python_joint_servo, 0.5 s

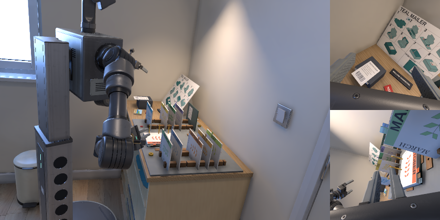R joints -34 47 -59 129 54 17 -111, 262 -234 133, 95 30 -1, 14 -46 -88, 18. L joints 26 -3 19 131 -31 -95 21, 584 342 321, 85 20 -49, 24 -97 2, 110. Torso joints 803. Base. Camera -417 -1123 652, 62 71 -33, 77 -62 12
right.servo_j([-0.593, 0.828, -1.021, 2.253, 0.943, 0.290, -1.943])
right.gripper.move(0.018)
left.servo_j([0.455, -0.052, 0.330, 2.290, -0.542, -1.664, 0.374])
left.gripper.move(0.110)
torso.move(0.803)
base.move(0.000, 0.000, 0.000)

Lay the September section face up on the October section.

right.servo_j([-0.630, 1.481, -0.890, 2.132, 0.975, 0.622, -1.743])
left.servo_j([0.456, -0.053, 0.331, 2.291, -0.541, -1.665, 0.371])
